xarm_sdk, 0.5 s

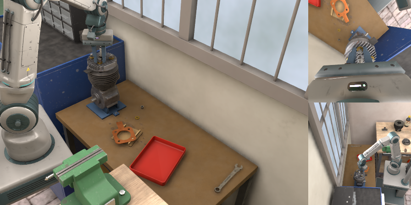R 424 171 278, 0 1 -100, -82 57 1, 22. Base. Camera -38 -881 943, 45 65 -61, 83 -56 2
arm.set_servo_cartesian([424.3, 171.3, 278.3, 179.5, 0.5, -124.5])
arm.set_gripper_position(167)
base.move(0.0, 0.0, 0.0)

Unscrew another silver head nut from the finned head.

arm.set_servo_cartesian([424.9, 171.4, 278.1, 179.5, 0.5, -124.5])
arm.set_gripper_position(0)
